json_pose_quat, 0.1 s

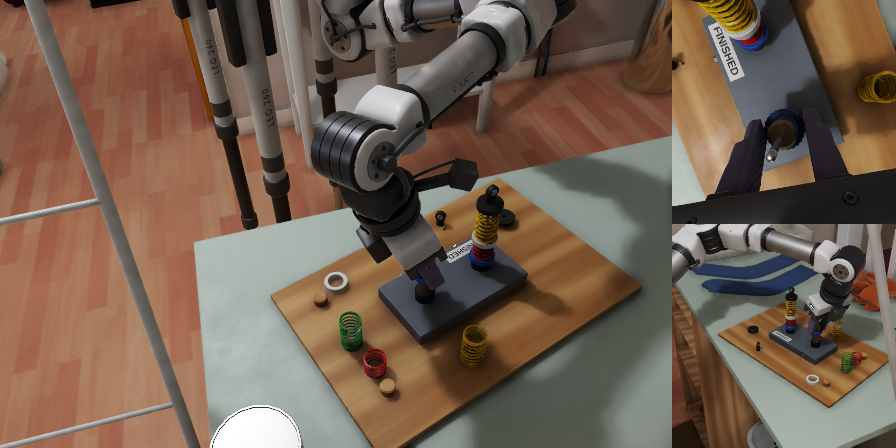R 691 -225 89, 8 36 -93, 98 -21 0, 32. Base. Camera 1026 -535 624, -61 35 -71, 56 83 -8
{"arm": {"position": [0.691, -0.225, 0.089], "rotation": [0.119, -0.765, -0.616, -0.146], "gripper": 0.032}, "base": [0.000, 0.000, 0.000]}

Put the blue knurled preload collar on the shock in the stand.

{"arm": {"position": [0.691, -0.225, 0.067], "gripper": 0.027}}
